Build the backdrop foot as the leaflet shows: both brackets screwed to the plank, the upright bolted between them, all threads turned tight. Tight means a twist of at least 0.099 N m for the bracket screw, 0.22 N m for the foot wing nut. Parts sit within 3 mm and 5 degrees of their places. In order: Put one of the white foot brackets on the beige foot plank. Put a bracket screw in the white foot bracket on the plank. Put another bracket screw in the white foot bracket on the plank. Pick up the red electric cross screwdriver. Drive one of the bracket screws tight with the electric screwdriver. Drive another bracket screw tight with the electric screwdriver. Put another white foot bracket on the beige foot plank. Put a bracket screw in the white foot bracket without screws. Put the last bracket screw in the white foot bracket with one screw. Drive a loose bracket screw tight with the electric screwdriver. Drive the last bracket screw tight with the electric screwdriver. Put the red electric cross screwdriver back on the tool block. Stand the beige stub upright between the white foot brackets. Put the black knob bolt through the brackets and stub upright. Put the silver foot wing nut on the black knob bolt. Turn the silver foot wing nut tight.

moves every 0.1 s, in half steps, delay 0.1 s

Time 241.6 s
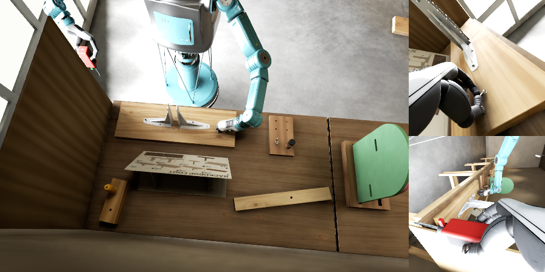C570 R366759436496572431600499492036t516519624i521570625m504571625e333730538 L525816368499600500600501503000t518462606i519448608m507455565e561763434

hold
Lt500498499i500502499
L501504501t500499500i500501500
Lt500501500i500499500
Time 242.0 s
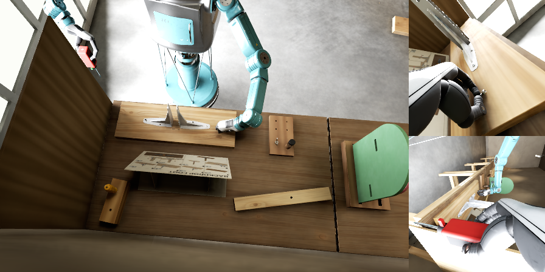C570 R366759436496572431600498492036t516519624i521570625m504571625e333730538 L525816368500600500600500503000t518462606i519448608m507455565e561763434

Lt500501500
Lt500502500i500497500
Lt500503500
Lt500507500i499491501m500500502
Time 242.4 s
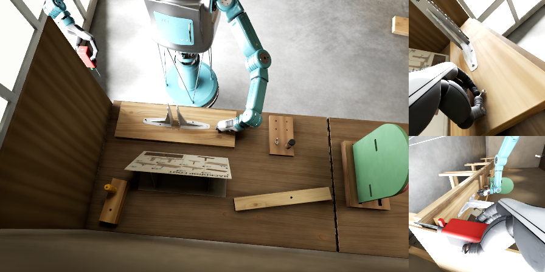C570 R366759436496572431600498492036t516519624i521570625m504571625e333730538 L525816368500600500600500503000t518463606i520447607m507455565e561763434

Lt500509502i498488501m500501505
Lt500510502i498487501m500501507
Lt500506501i498491501m500501507
Lt500504500i498495500
